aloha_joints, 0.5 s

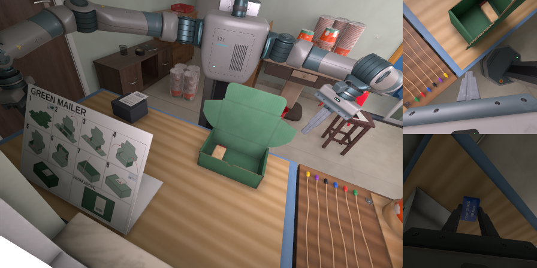R joints 105 62 -122 58 -68 82 62, 613 -646 68, -4 11 -99, -94 -35 0, 44. L joints 83 69 -66 121 -75 95 9, 479 329 174, 0 -24 -97, -72 -68 17, 0. Torso joints 605. Base. Camera 1070 -40 585, -74 -3 -67, -15 98 13
[1.447, 1.202, -1.155, 2.116, -1.309, 1.651, 0.148, 0.00, 1.841, 1.078, -2.124, 1.019, -1.185, 1.429, 1.074, 0.35, 0.605, 0.000, 0.000, 0.000]

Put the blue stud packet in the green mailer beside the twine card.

[1.446, 1.200, -1.156, 2.113, -1.310, 1.652, 0.147, 0.00, 2.099, 1.361, -2.098, 1.699, -1.379, 1.559, 1.388, 0.33, 0.605, 0.000, 0.000, 0.000]
